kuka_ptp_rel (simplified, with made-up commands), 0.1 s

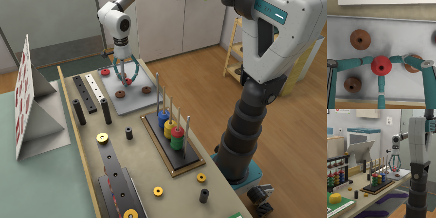R joints 67 85 -87 107 -99 71 -40, 384 -421 38, 0 0 -100, -45 -89 0, 40, tips 0 -27 198, 22 13 199, -23 13 199. Torso joints 364. Base. Camera 607 465 765, -30 -63 -71, -91 42 0

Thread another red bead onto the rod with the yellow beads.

PTP_REL {A1 1.14, A2 -0.24, A3 1.48, A4 2.13, A5 0.71, A6 2.73, A7 2.39}
GRIP(25.3)
